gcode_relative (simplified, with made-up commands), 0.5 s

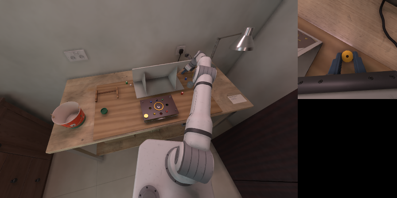R 846 -109 849, 24 31 -92, 79 -61 0, 25. Base. Head 5 54. Camera -3 156 1543, 58 5 -81, 8 -100 0

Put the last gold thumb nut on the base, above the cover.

G91 G1 X-41.1 Y-10.0 Z46.4 A0.0 B0.0 C1.6 S0.0
